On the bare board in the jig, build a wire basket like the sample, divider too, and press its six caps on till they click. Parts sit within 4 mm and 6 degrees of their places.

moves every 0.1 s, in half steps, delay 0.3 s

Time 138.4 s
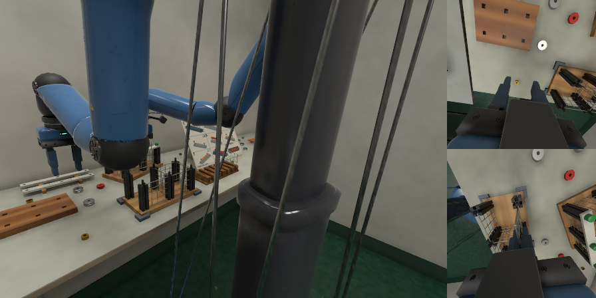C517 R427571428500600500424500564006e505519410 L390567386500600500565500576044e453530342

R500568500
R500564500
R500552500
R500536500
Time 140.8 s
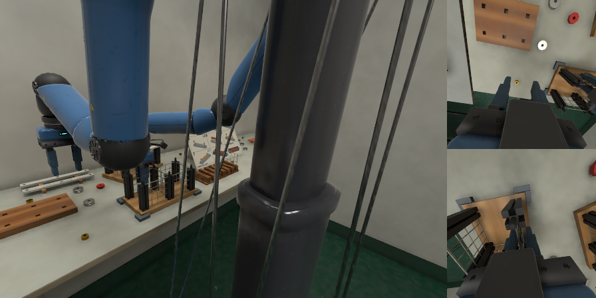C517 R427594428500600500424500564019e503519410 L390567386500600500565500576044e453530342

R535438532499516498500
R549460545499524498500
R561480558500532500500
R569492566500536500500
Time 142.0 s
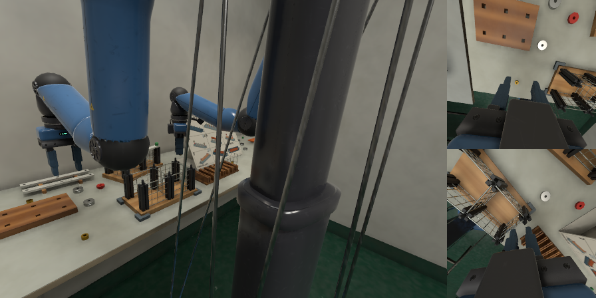C517 R458572458499600500469500595019e525526415 L390567386500600500565500576044e453530342

R574512569502538499500
R574514569500538500500
R574514569500538500500
R572514570501536498500
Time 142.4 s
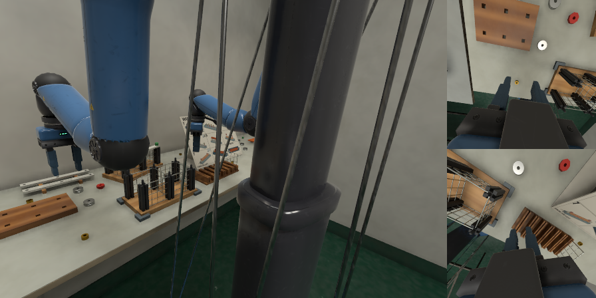C517 R475573474499600500498500600019e531527417 L390567386500600500565500576044e453530342

R572514570501536498500
R573514572502538499500
R574514569502538499500
R572512568502536499500
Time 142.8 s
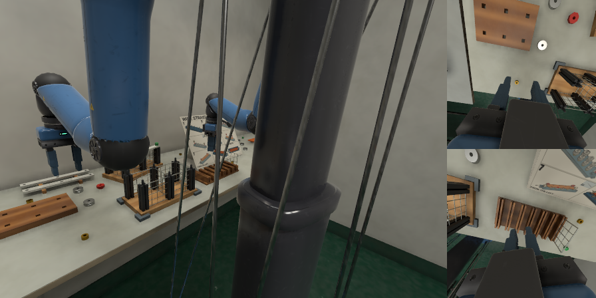C517 R489576487499600500524501597019e534527421 L390567386500600500565500576044e453530342

R567512563500534500500
R548508549500526500500
R531504531501516498500
R514502513501508498500
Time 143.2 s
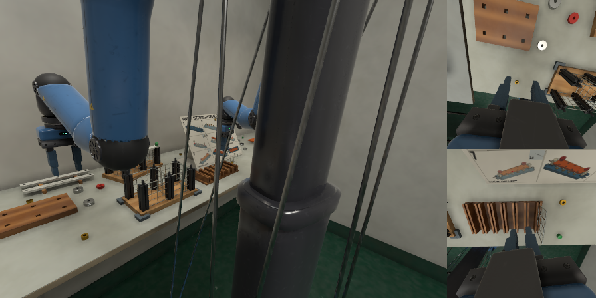C517 R508580504500600500553500585019e536525429 L390567386500600500565500576044e453530342

hold
R500498500
hold
hold
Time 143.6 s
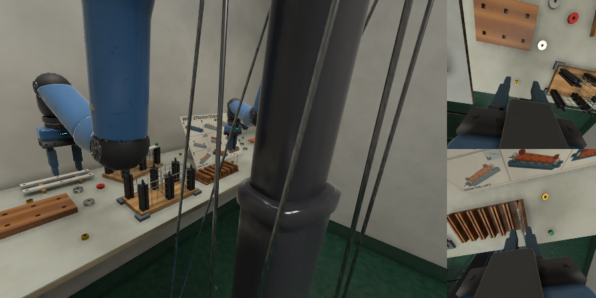C517 R515582512500600500565500576019e537523435 L390567386500600499565500576044e453530342

hold
R500508500
R499520498
R499536498
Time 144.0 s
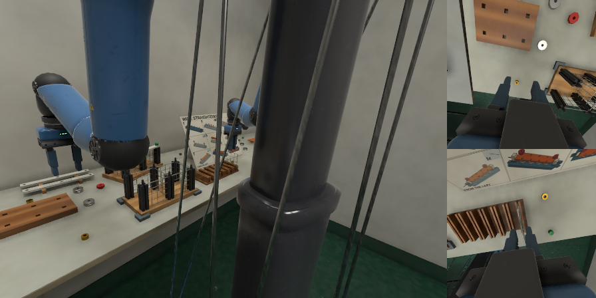C517 R515581512500600500565500576019e537523435 L390567386500600500565500576044e453530342

R500550500
R500554500501498502500
R500548500
R500536500
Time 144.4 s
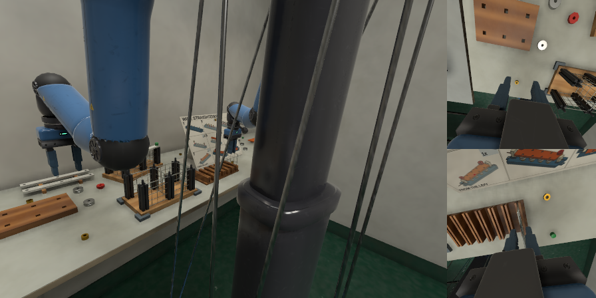C517 R515588512500600500565500576019e537523435 L390567386500600500565500576044e453530342

R500522500500500500481
R499510498
R500504500
hold
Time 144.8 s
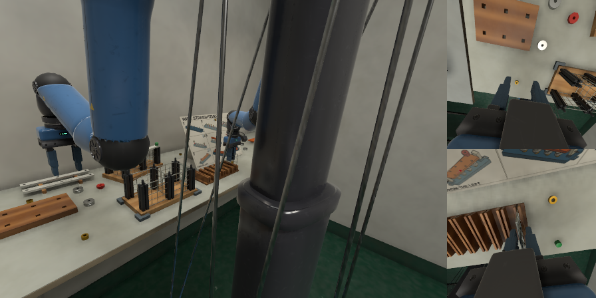C517 R515597512500600500564500577019e537522436 L390567386500600499565500576044e453530342

hold
hold
hold
hold
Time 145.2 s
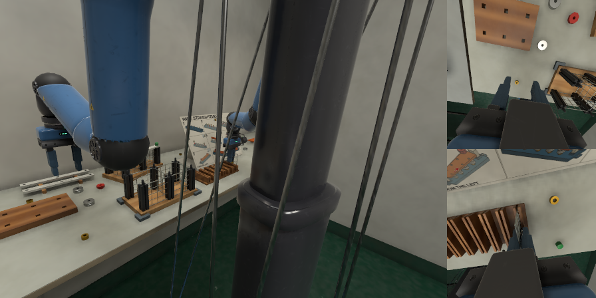C517 R515598512500600500564500577007e537522437 L390567386500600500565500576044e453530342

hold
R500484500
R499466498
R494448491
R485436481
R466438457
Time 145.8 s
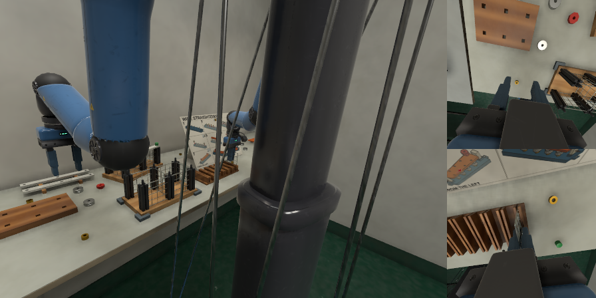C517 R515596512499600500564500577006e537522436 L390567386500600499565500576044e453530342

R449448439
R437458426
R431462421
R431464419
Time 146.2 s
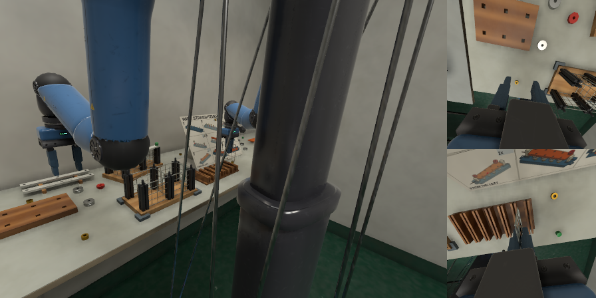C517 R510583506500600501564500577006e537524431 L390567386500600499565500576044e453530342

R433464419
R433462419
R431462419
R430464417
